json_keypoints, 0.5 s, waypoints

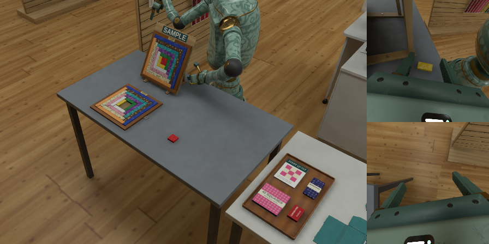R 492 -516 154, 33 -19 -93, -43 -90 3, 110. L 258 186 59, 27 -80 -53, -95 -32 0, 60. Base. Camera 459 1990 1313, -6 -74 -67, -100 7 0
{"right": {"points": [452.5, -493.5, 265.5, 519.6, -457.2, 152.3, 464.2, -574.8, 156.5]}, "left": {"points": [225.1, 282.2, 122.2, 219.5, 172.9, 58.7, 295.7, 198.5, 58.8]}, "base": [0.0, 0.0, 0.000]}

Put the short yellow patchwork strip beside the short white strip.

{"right": {"points": [452.6, -493.4, 265.5, 519.7, -457.1, 152.3, 464.3, -574.7, 156.4]}, "left": {"points": [224.3, 283.6, 86.6, 218.7, 174.2, 23.1, 294.8, 199.8, 23.2]}}
